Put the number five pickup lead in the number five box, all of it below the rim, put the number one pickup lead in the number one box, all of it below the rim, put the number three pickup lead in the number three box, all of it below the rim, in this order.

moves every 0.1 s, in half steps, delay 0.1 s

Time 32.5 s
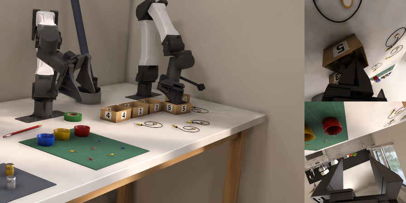C513 R458595638584547471538488592075 L536621733489590459519461410000

hold
L498502502
hold
hold
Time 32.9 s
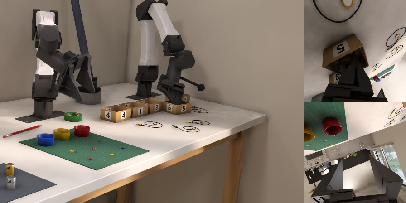C513 R458595638584547471538488592075 L535621733488590459518461410000

hold
hold
hold
L498502502500500502512
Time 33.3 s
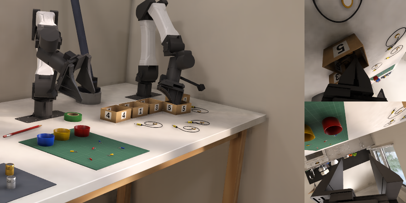C513 R458595638584547471538488592075 L535621733488590459519461410000

hold
hold
hold
hold
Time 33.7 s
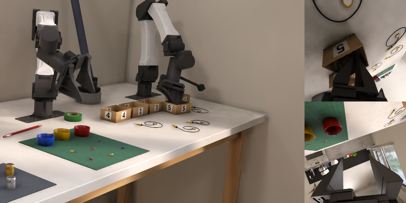C513 R458595638584547471538488592075 L535621733488590458519461410012

L501492506506494503500
L501480510511486507500
L505466510513478511500
L505458512515474512500
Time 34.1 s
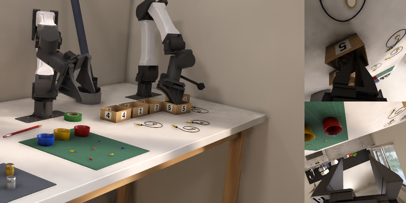C513 R458595638584547471538488592075 L535620734488591461523465409012

L509460507517472512500
L512468503517470512505
L518478496518470514500
L521482494518470514504
